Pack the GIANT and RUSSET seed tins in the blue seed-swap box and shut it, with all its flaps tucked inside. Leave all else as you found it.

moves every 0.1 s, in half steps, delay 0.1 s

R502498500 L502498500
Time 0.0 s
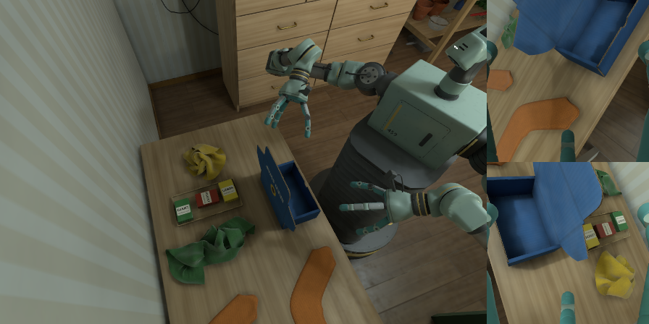C558 R528667392470561427408501539142t500418647i571541647m429541647e533678486 L576682327421558519528507596142t500582647i571459647m429459647e669664266

R502494500 L502494500
R502486500e500490498 L502486500e500490500
R502474502e500478498 L502474502e500478500
R502458502e500464500 L502460502e500464500
R504448502e498452498 L504450502e500454500
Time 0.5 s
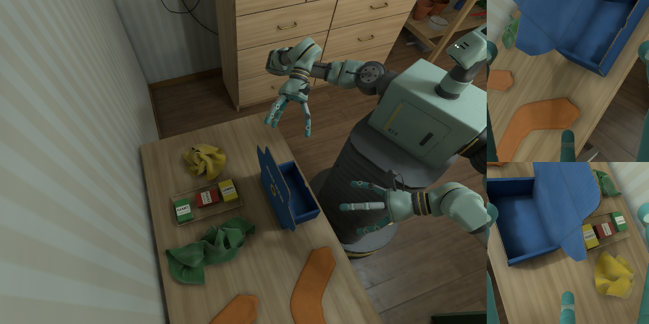C558 R528666392470561427408501539142t500418647i571541647m429541647e533676486 L576680327421558519528507596142t500582647i571459647m429459647e669662266

R504436500e494442494 L504436500e500444500
R504438500e496444494 L504438500e500446500
R502440500e496444494 L502438500e500446500
R502450500e500454498 L502450500e500454500
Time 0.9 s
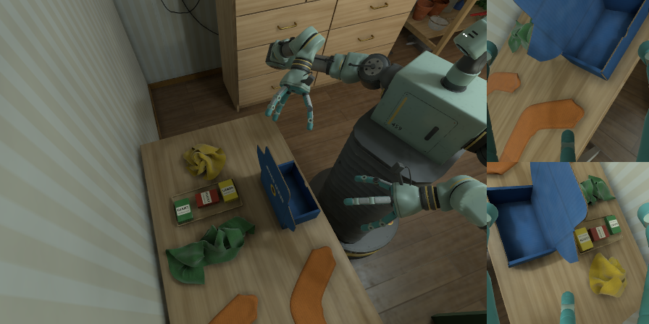C558 R528657392469561426408501539142t500418647i571541647m429541647e532667486 L576671327421558519528507596142t500582647i571459647m429459647e669653266

R502446500e500450498 L502446500e500450500
R504444502e500448498 L502446502e500448500
R504440502e498446498 L502442502e500446500
R504448502e500452498 L504448502e500452500
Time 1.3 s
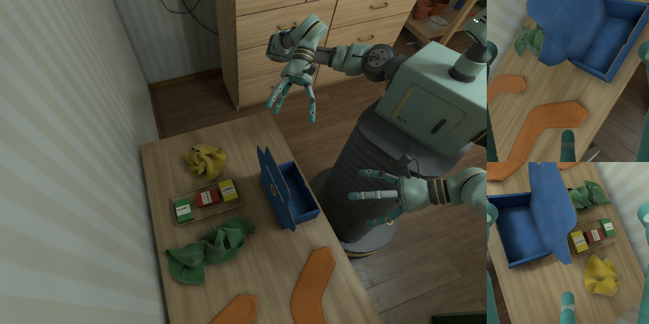C558 R528648392470561426408501539142t500418647i571541647m429541647e532659486 L576662327421558519528507596142t500582647i571459647m429459647e669644266

R502448500e500452498 L504448500e500452500
R502444500e500448498 L502444500e500448500
R502440500e500444498 L502440500e500444500
R504438500e500442498 L502438500e500442500
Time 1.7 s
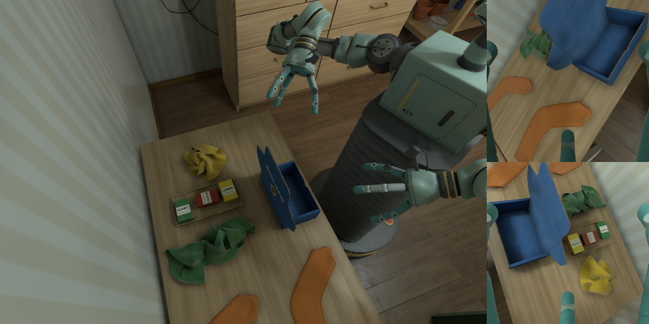C558 R528639392470561427408501539142t500418647i571541647m429541647e532650486 L576654327421558519528507596142t500582647i571459647m429459647e669636266

R504440500e500442498 L504440500e500444500
R504438500e498442498 L504438500e500442500
R502442500e500446498 L502442500e500446500
R502442502e500446498 L502442502e500446500
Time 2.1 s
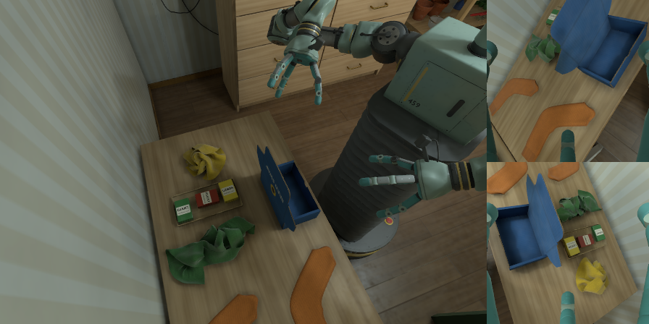C558 R528629392470561427408501539142t500418647i571541647m429541647e532640486 L576644327421558519528507596142t500582647i571459647m429459647e669626266

R502446502e502448500 L502446502e500448500
R504452502e504454502 L502454502e502454500
R504466500e502466502 L504466500e504466502
R504480500 L504480500
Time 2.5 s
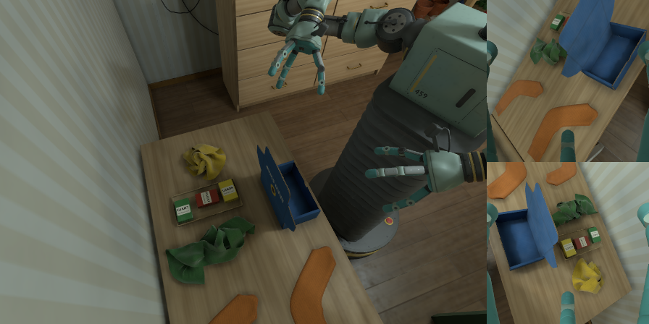C558 R528620392470561427408501539142t500418647i571541647m429541647e532631486 L576635327421558519528507596142t500582647i571459647m429459647e669617266

hold
hold
hold
hold
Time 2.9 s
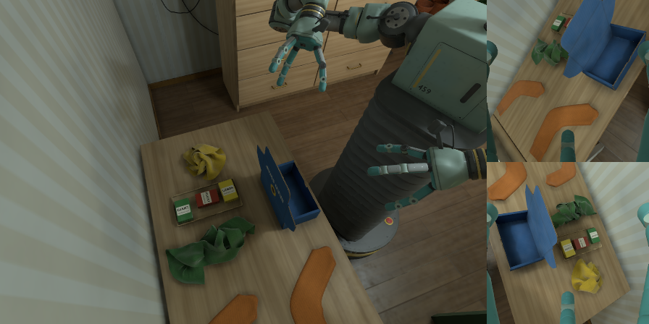C558 R528618392470561427408501539142t500418647i571541647m429541647e533628486 L576633327421558519528507596142t500582647i571459647m429459647e670614266

hold
hold
B505506508
B512514519
B516519526
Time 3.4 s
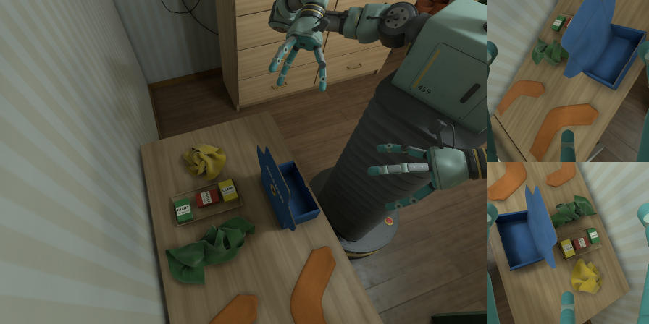C558 R528618392470560426408501538142t500418647i571541647m429541647e532628485 L577632327421559518527507596142t500582647i571459647m429459647e670614265

B512515521
hold
hold
hold
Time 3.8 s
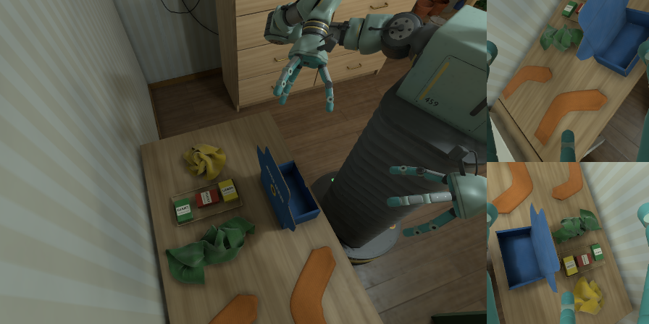C558 R529618372474561425406501533142t500418647i571541647m429541647e528628470 L582634310420558514522506597142t500582647i571459647m429459647e679614259

hold
hold
hold
hold
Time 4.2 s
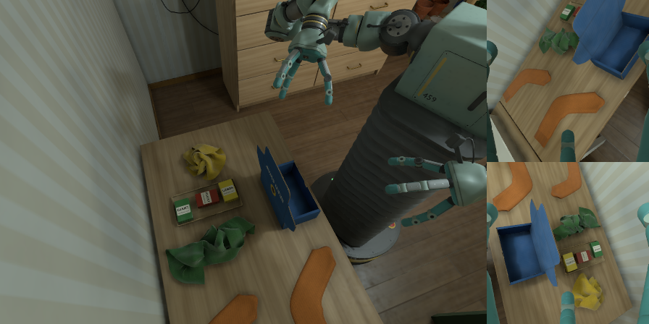C558 R529618379474560425406501533142t500418647i571541647m429541647e528628471 L581632317420558514522508597142t500582647i571459647m429459647e678614260

hold
hold
hold
hold
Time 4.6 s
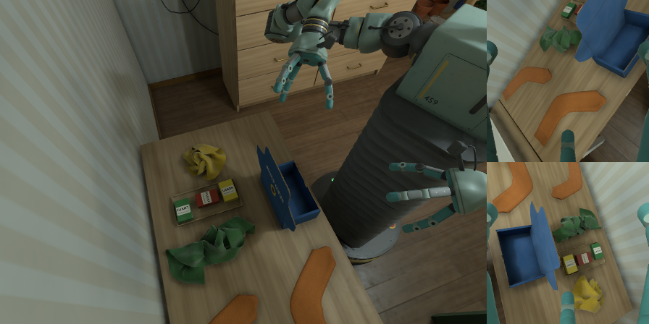C558 R529618376474561425406501533142t500418647i571541647m429541647e528628471 L581633314420558514522507597142t500582647i571459647m429459647e678614259

hold
hold
R500498496508500496500t500507500i494496500m506496500 L504502494510498497500t500492500i493504500m507504500
R496498496518500493500t500512500i490494500m510494500 L505504490522498495500t500488500i489506500m511506500
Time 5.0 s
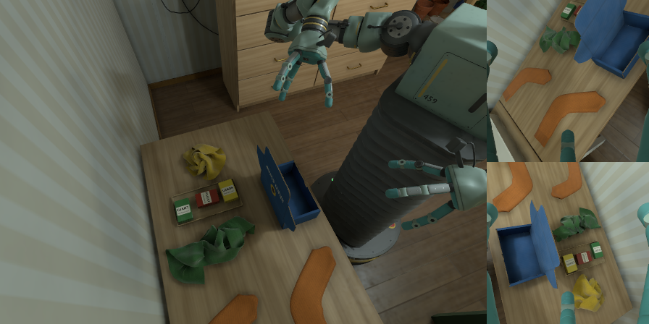C558 R529618377474561425406501533142t500418647i571541647m429541647e528628471 L581632315420558514522507597142t500582647i571459647m429459647e678614259

R488502501528500491500t500511500i490494500m510494500 L507506486534496494500t500489500i490506500m510506500
R480508505534500490500t500509499i491495499m509495499 L509506484542496494500t500491500i491505500m509505500
R473516515540500490500t500506500i491495500m509495500 L511508481546494494500t500494500i490506500m510506500
R467524526542500492500t500505500i490495500m510495500 L513508483548492494500t500495500i490506500m510506500
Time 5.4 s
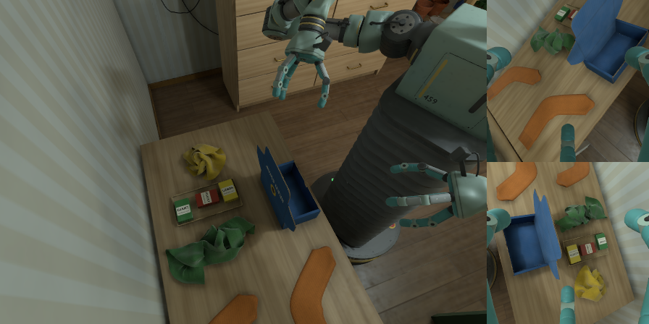C558 R527619377477571433406501533121t500431647i559534647m441534647e525623467 L582634313422558522520491597121t500569647i559466647m441466647e682618260

R460534542542500494500t500506500i490494500m510494500 L513508485548492492500t500495500i491505500m509505500
R453544557540498496500t500507500i490494500m510494500 L513508487548492492500t500493500i490506500m510506500
R448552571534496494500t500508500i490494500m510494500 L513508487548492492500t500492500i490506500m510506500
R444560577528496493500t500508500i496498500m504498500 L511508489548492494500t500492500i490506500m510506500
